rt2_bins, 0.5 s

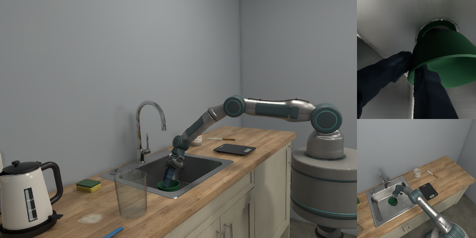R 766 286 800, 15 47 -87, -81 56 17, 10. Camera -222 1388 1426, 61 -77 -17, -79 -61 -5

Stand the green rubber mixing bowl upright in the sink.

0 129 128 127 127 128 128 171
